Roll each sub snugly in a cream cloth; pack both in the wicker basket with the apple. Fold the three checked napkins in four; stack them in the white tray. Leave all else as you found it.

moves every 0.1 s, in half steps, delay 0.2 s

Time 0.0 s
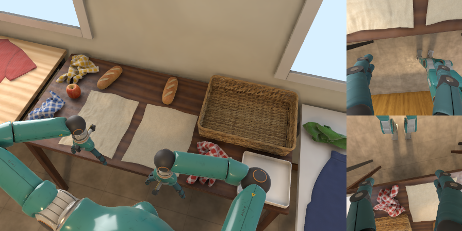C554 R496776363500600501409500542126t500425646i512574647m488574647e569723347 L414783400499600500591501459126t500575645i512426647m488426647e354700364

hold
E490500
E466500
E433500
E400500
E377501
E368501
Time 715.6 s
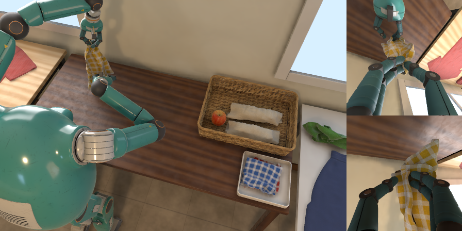C554 R418777508490557581401500488024t500479646i512521647m488520647e483769423 L409726512475597507405477477000t500507646i512493646m488495647e363667464

Rt500505500i500495500m500494500
Rt500505500i500494500m500494500
Rt500505500i500495500m500494500
Rt500505500i500495500m500494500
Rt500505500i500494500m500494500
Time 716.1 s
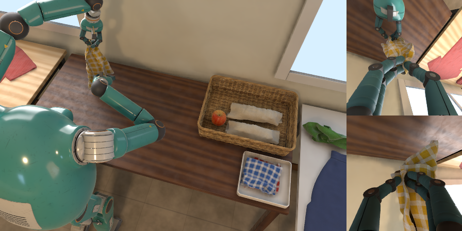C554 R418777508490557581401500488010t500486646i512514647m488511647e483769423 L409726512475597507405477477000t500507646i512493646m488495647e363667464

Rt500505500i500494500m500494500
Rt500505500i500494500m500493500
Rt500505500i500494500
Rt500506500i500494500m500495499
Rt500503499i500498499
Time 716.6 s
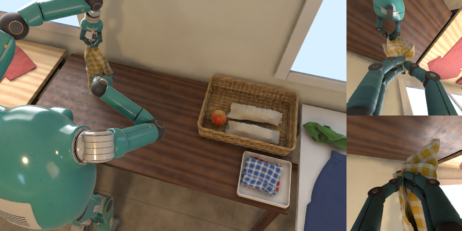C554 R418777508490557581401500488000t500492646i512506647m488504648e483769423 L409726512475597507405477477000t500507646i512493646m488495647e363667464

Rt500507497i500495498m500493497
Rt500510495i500492496m500490495
Rt500511495i500491496
hold
hold
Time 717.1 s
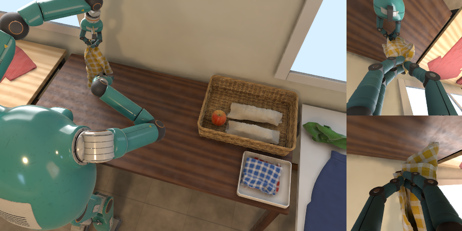C554 R418777508490557581401500488000t500494646i512505647m488503648e483769423 L409726512475597507405477477000t500507646i512493646m488495647e363667464

hold
hold
hold
hold
hold
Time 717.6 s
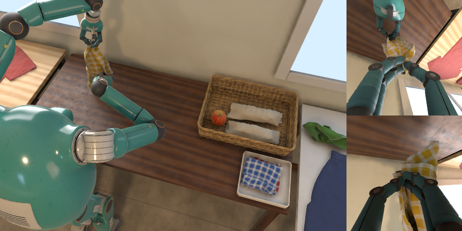C554 R418777508490557581401500488000t500494646i512505647m488503648e483769423 L409726512475597507405477477000t500507646i512493646m488495647e363667464

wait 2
R504498499498496498500 L496500501498504500500
R507492497496492499500 L492500501498510500500
R511486496493488497500 L486502503498518498500
R515484493489484496500 L482502503498524498500
R517484493489482496500 L478500504498526498500
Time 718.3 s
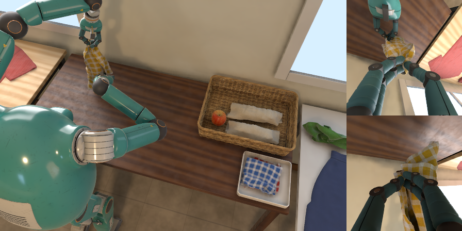C554 R419776508487559580401500484000t500494646i512505647m488503648e485767423 L408726512475597508404477482000t500507646i512493646m488495647e363666464

R517484493489482496500 L480500504496526499500
R517484493489482496500 L482500503496526499500
R519486494487482496500 L483500505496524499500
R519484494487482496500 L480500504498524498500
R517484493489482496500 L480502504498526498500e474486501
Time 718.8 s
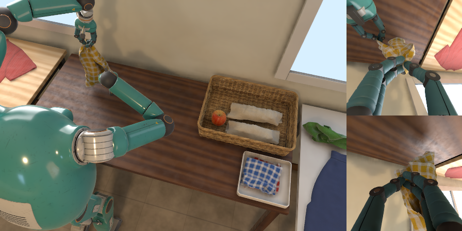C554 R423772506477567570405501468000t500494646i512505647m488503648e493759423 L403726513479597510403478506000t500507646i512493646m488495647e355663465

R515484493489484496500 L480500504496526501500
R517484495489484496500 L482500503496524501500
R515486495491486498500 L484502503498520498500
R509490496494490499500 L488502502498514498500
R504496497496494499500 L494500501
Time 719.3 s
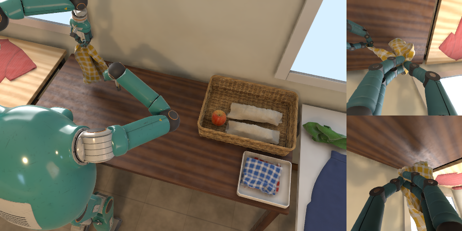C554 R427768504470574560411501455000t500494646i512505647m488503648e498750423 L398726514482598512406479527000t500507646i512493646m488495647e348660466

L498500500500502500500
hold
hold
hold
hold
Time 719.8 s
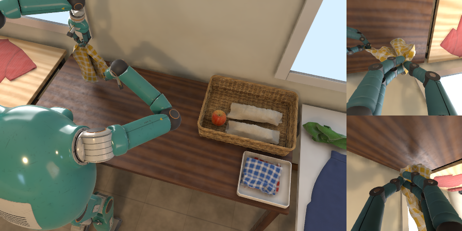C554 R428767503468577556413500450000t500494646i512505647m488503648e499747423 L397726514483598512408480533000t500507646i512493646m488495647e345660467

hold
hold
hold
hold
hold
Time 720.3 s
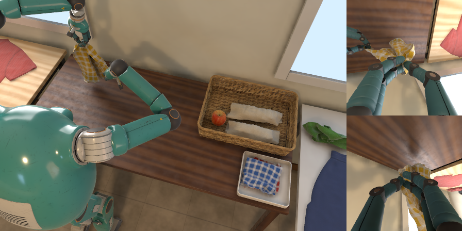C554 R428767503468577556413500450000t500494646i512505647m488503648e499747423 L397726514483598512408480533000t500507646i512493646m488495647e345660467

hold
hold
hold
hold
hold
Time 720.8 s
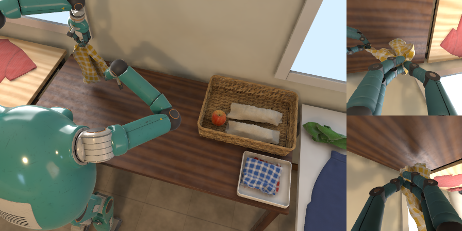C554 R428767503468577556413500450000t500494646i512505647m488503648e499747423 L397726514483598512408480533000t500507646i512493646m488495647e345660467

hold
hold
hold
hold
hold
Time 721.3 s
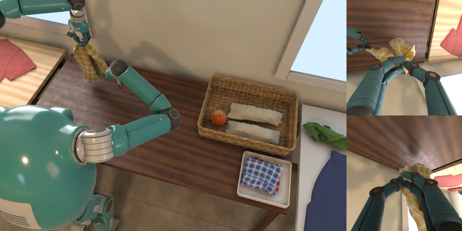C554 R428767503468577556413500450000t500494646i512505647m488503648e499747423 L397726514483598512408480533000t500507646i512493646m488495647e345660467

hold
hold
hold
hold
hold
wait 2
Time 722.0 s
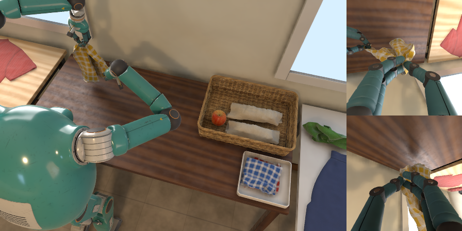C554 R428767503468577556413500450000t500494646i512505647m488503648e499747423 L397726514483598512408480533000t500507646i512493646m488495647e345660467

hold
hold
hold
hold
hold
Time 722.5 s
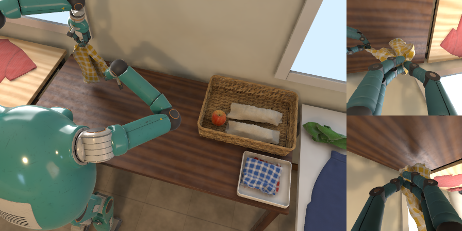C554 R428767503468577556413500450000t500494646i512505647m488503648e499747423 L397726514483598512408480533000t500507646i512493646m488495647e345660467

hold
R504496499498498498500 L498502498500506500500
R507490497495494495500 L493502497498512500500
R513484491492488491500 L491502496498518500500
R516480489490486490500 L488506492498524500500
R516478489490484490500 L488506492500526500500
R514478487488484490500 L488506492500526500500
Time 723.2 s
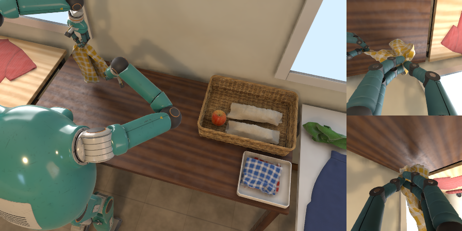C554 R429765502468579553415501447000t500494646i512504647m488503648e500744424 L396727514484598513410480539000t500507646i512493646m488495647e343659467

R514480487488484490500 L488506492498526500500
R514478489488484488500 L488506490498528498500
R514480489488484488500 L486506490498528498500
R512478488490486490500 L488504490498526500500
R510480488490486490500 L490504490498526500500
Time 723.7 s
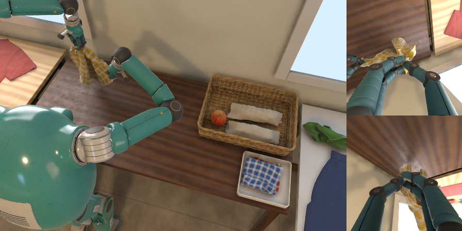C554 R433759498469587538425502434000t500494646i512504647m488503648e501736427 L393729512488598515423481561000t500507646i512493646m488495647e336658467

R510480488488484488500 L490506490498526500500
R510480488488484488500 L490506490498526500500
R510480488488484490500 L490506490498526500500
R510480488488484490500 L492506489498526500500
R508482488490484490500 L492506489498526498500
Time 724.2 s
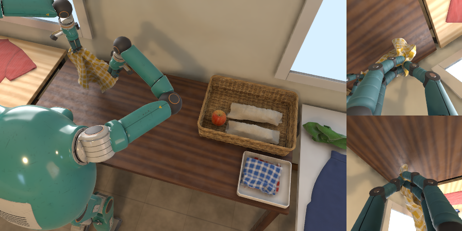C554 R436754495474593525435502424000t500494646i512504647m488503648e499729430 L390730509492598517441482579000t500507646i512493646m488495647e329658468

R506482489491486487500 L492506489498526498500
R506482489491488485500e492466512 L491506487498526500500
R508480486493490485500e497454507 L493506487498526500500
R508480486495490485500e500450502 L494506489498526500500
R506482487495490485500e498450502 L493506487496526501500
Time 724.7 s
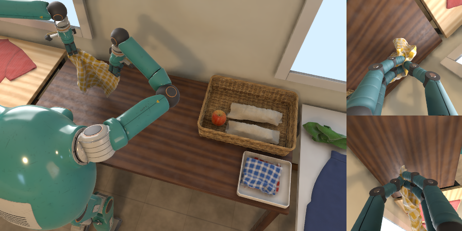C554 R439749491482598513446501416000t500494646i512504647m488503648e497722434 L388732506496599517462483591000t500507646i512493646m488495647e323658468

R506482487495490485500e496450501 L493504487496526501500e487500498
R505482485495490485500e494450499 L491506487498526500500
R505482485495490485500e494452499 L493504487498526502500
R505484485495490485500e492454500 L493506487496526503500
R504484487495490485500e490454500 L493508487496526501500
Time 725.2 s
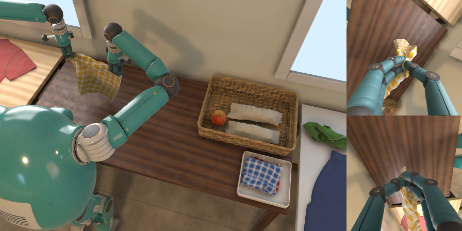C554 R440744487494599508454504411000t500494646i512504647m488503648e496708434 L386733503499599515483485597000t500507646i512493646m488495647e318659468

R502480487497490484500e489452498 L493504487498526500500
R501484485495490485500e488456500 L495506485496526501500
R503484483495490485500e485456499 L495506485496526501500
R501484486495492485500e485458497 L495506487498526500500
R500484490498492488500e487464496 L496504489498522500500
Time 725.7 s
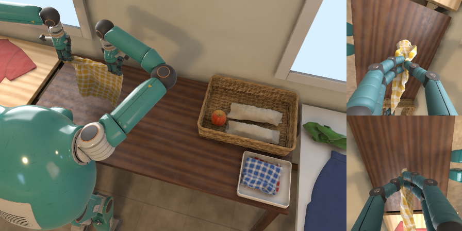C554 R442739483509600504464506407000t500494646i512504647m488503648e493696434 L384735499501599512510488599000t500507646i512493646m488495647e314661469

R500492492497494493500e490476500 L496506491498514500500
R501496496 L499502496498506500500
R502498498500500498500
hold
R500500500
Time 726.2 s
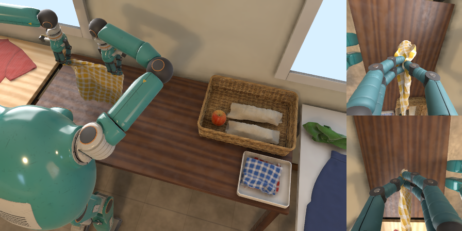C554 R442736480518598501470507405000t500494646i512504647m488503648e490688434 L383736496503599510526490596000t500507646i512493646m488495647e312662470

hold
E498503
E489513
E479524
E478526
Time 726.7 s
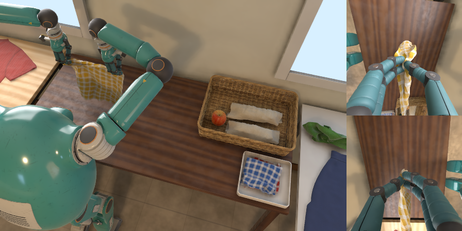C554 R442736480518598501470507405000t500494646i512504647m488503648e490688434 L384736496503599510526490596000t500507646i512493646m488495647e312662470

hold
hold
hold
hold
hold
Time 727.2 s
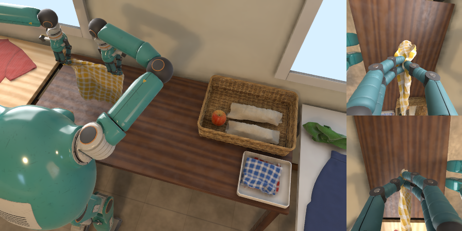C554 R442736480518598501470507405000t500494646i512504647m488503648e490688434 L384736496503599510526490596000t500507646i512493646m488495647e312662470

hold
hold
hold
hold
hold
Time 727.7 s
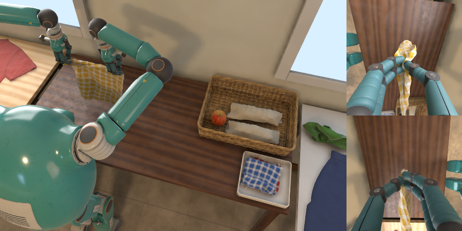C554 R442736480518598501470507405000t500494646i512504647m488503648e490688434 L384736496503599510526490596000t500507646i512493646m488495647e312662470

hold
R499498498501500502500 L498504499
R501494496 L497510497
R502490493501500504500 L498516494498502501500
R502488493502498506500 L498520494496502501500
R502488491502498506500 L498522494
R502488491502500506500 L498520492498500501500
R502490493502500506500 L496516493
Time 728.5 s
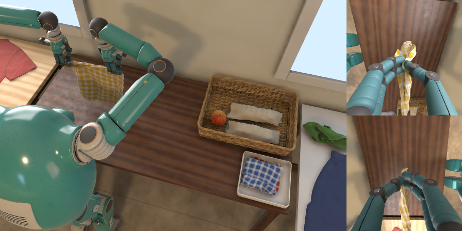C554 R442734479515599502470507405000t500494646i512504647m488503648e492688432 L383739495503600509526491596000t500507646i512493646m488495647e312663471

R503492495 L497512497498500501500
L499508498
hold
hold
hold
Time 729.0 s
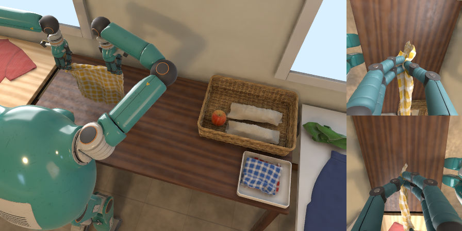C554 R443732477512599504471507405000t500494646i512504647m488503648e494687430 L383743494502600507527493596000t500507646i512493646m488495647e312664472

hold
hold
hold
hold
hold
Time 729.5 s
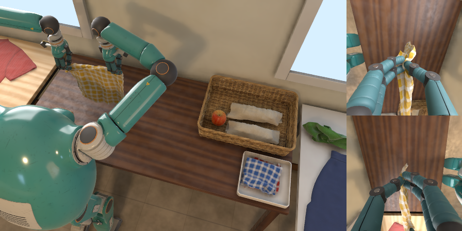C554 R443732477512599503471507405000t500494646i512504647m488503648e494687430 L383743493502600507527493596000t500507646i512493646m488495647e312664472

hold
hold
R499502498 L498502499498500501500
R501504496498500501500
R500504494496500501500 L497504497496498501500
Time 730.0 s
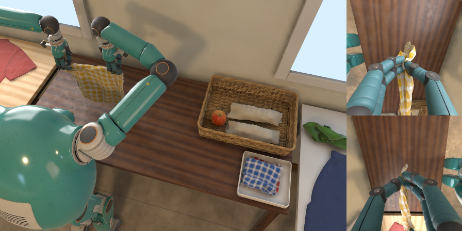C554 R443732477512599503471507405000t500494646i512504647m488503648e494687430 L383743493502600507527493596000t500507646i512493646m488495647e312664472

R502506491496500501500 L494506493
R502506491496500501500 L493506491497500503500
R502506491496500501500 L494506493495500504500
R502506491494500502500 L494506493494500502500
R502508491 L494506493496500501500
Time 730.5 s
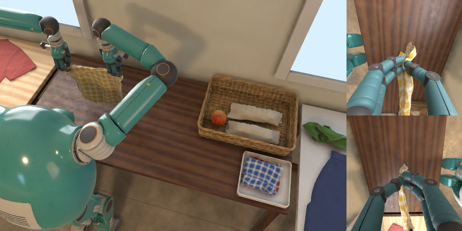C554 R443733476511599501471504404000t500494646i512504647m488503648e494688430 L382744492501600504526496596000t500507646i512493646m488495647e312665472

R502506493496500501500 L495506495496500501500
R502504493 L495504495
R501502498498502501500
R502500499
hold
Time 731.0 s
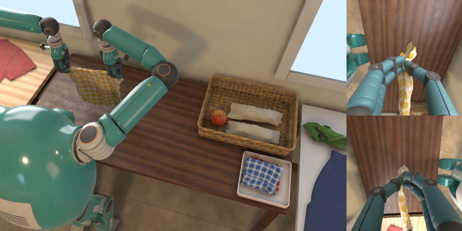C554 R442735473510599497471500404000t500494646i512504647m488503648e495689430 L381745490501600500526499597000t500507646i512493646m488495647e311666473

hold
hold
hold
hold
hold
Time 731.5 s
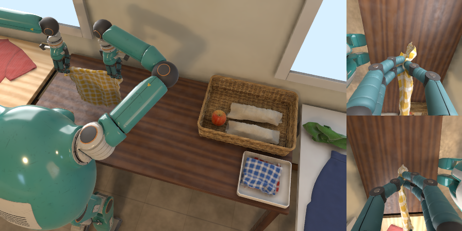C554 R442735474510599497470500405000t500494646i512504647m488503648e495689430 L381745490501600500526499597000t500507646i512493646m488495647e311666473

hold
R499502488 L494504487
R495502474 L490506472
R491504461 L487506456
R487506454 L485508446
R487508454501500502500e512494482 L485510446e490486486
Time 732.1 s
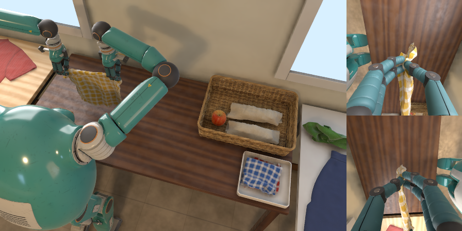C554 R441735470510599497470500405000t500494646i512504647m488503648e496689429 L380746486500600500526499597000t500507646i512493646m488495647e310665472

R489510460e510492483 L486510452e494488485
R491510467 L490510459
R492512473 L491512467
R495510481 L493510477
R496512487501500502500 L495512483
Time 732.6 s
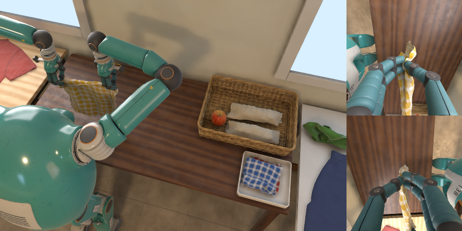C554 R438738460509600498470500405000t500494646i512504647m488503648e498688426 L377748475500600501526499597000t500507646i512493646m488495647e308662469

R498512494 L498514492
R502514499 L500514500
R502516506 L500516506
R503518512 L501516510
R504516515 L503516512
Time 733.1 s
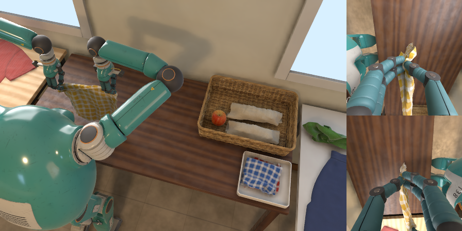C554 R438742458508600498470501405000t500494646i512504647m488503648e499689425 L376752471500600500526499597000t500507646i512493646m488495647e308663469

R506516515 L504516513
R507514517 L505514517
R506512521502500499500 L504512522502500499500
R508510527504500499500 L505510526504500499500
R509510531506500498500 L508510529506500498500
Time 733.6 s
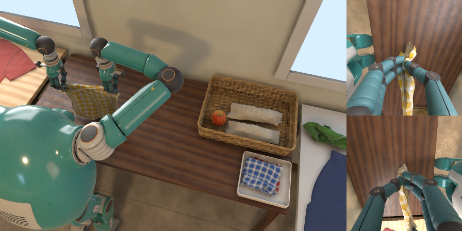C554 R439746462508600498470500405000t500494646i512504647m488503648e499692426 L377756475500600500526500597000t500507646i512493646m488495647e310665472

R510510535506500498500 L510510535506500498500
R510510537506500498500 L508510537504502499500
R510512537 L509512539504500499500e514506506
R510512537504500499500 L510512537506500498500
R510514537506500498500 L510514537506500498500
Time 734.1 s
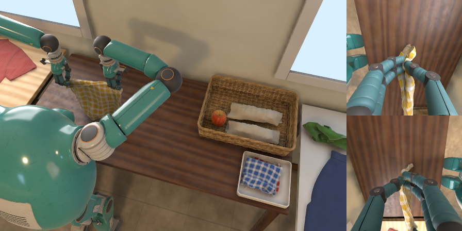C554 R441749471510600502470505405000t500494646i512504647m488503648e498694429 L380758484501600504526496596000t500507646i512493646m488495647e312667474

R510518535506500498500 L510518537506500498500
R510520537508500498500 L508520537508500498500
R510522537508498498500 L508522537508500498500
R510526535508500498500 L511526538506500498500
R510528535508500498500 L511530538506500498500
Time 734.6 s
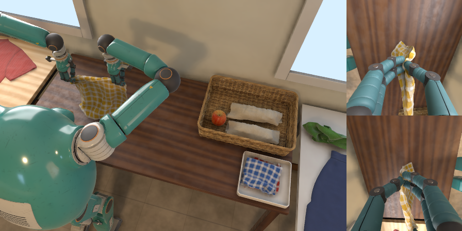C554 R444753480511599506470509405000t500494646i512504647m488503648e497697431 L382762493503600509526490596000t500507646i512493646m488495647e315670477

R510530537506500498500e496510509 L511532540508500498500
R510530537506500498500 L511532538508500498500
R509526531506500498500 L507526531506500498500
R506516521 L507516523
R503510510 L503510512502500499500
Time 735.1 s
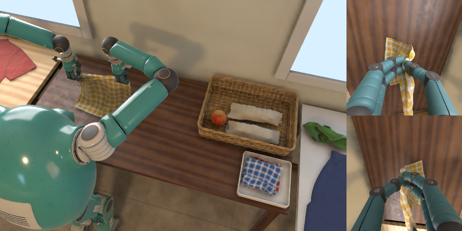C554 R447761491513598512471516406000t500494646i512504647m488503648e495701434 L385771505504599515526484595000t500507646i512493646m488495647e320676481

R503504503502500499500
hold
L498500501
hold
E500507
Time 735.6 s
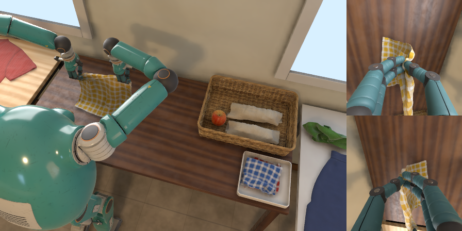C554 R447763493513598514471517406000t500494646i512504647m488503648e495703435 L386773507505598517526483595000t500507646i512493646m488495647e321678482

E500528
E500554
E500572
R500500500 E500567
E500544
hold
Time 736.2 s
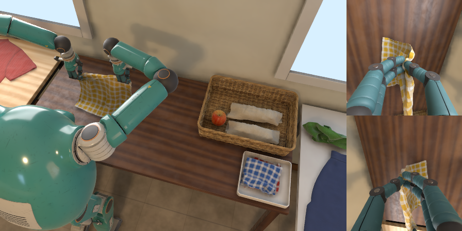C554 R447763493513598514471517406000t500494646i512504647m488503648e495703435 L386773507505598517526483595000t500507646i512493646m488495647e321678482

hold
hold
hold
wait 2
R504506513502500501500 L504508513502500499500e511502501
R506512529 L507516531504500499500
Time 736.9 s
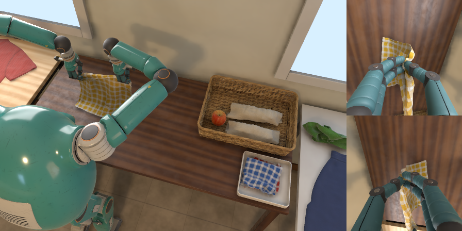C554 R447763493513598514471517406000t500494646i512504647m488503648e495703435 L386773507505598517526483595000t500507646i512493646m488495647e321678482

R509522545504500499500 L511524547506500498500
R508530552508500498500 L511530553506500498500
R508532550508500498500 L509530554506500498500
R508530542508500498500 L509530547508500498500
R504532530508500498500 L506532536508500498500
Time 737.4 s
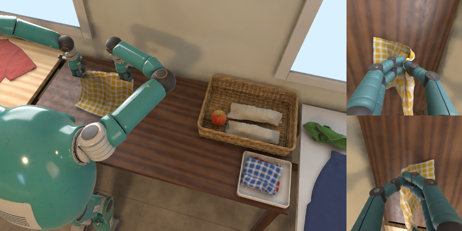C554 R449767501513598517471520407000t500494646i512504647m488503648e492706437 L388778516506598520526479594000t500507646i512493646m488495647e324682484

R502534520508500498500 L503532524508500498500
R499536511506500498500 L500532515
R496538501504500499500 L498532507
R493540491 L496534499496500501500
R491542484 L495534495494500502500
